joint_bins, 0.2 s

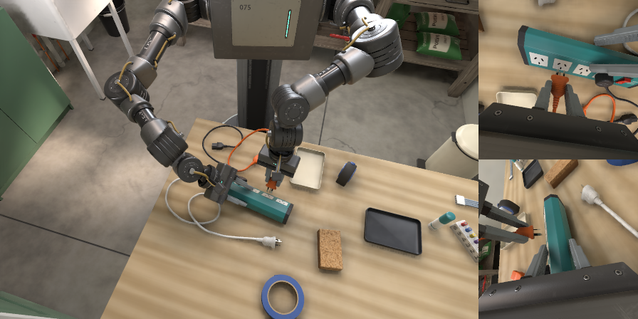R joints 76 26 -80 74 -49 18 -99, 638 -47 854, 9 77 -63, 86 -37 -34, 42. L joints 108 2 -119 82 -59 15 -32, 592 38 872, 13 -6 -99, -40 -92 0, 26. Torso joints 646. Base. Camera 1014 -47 1667, -53 -3 -85, -4 100 -1

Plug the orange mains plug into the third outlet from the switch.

126 128 128 128 130 128 126 76 128 128 128 128 128 128 128 0 128 128 128 128
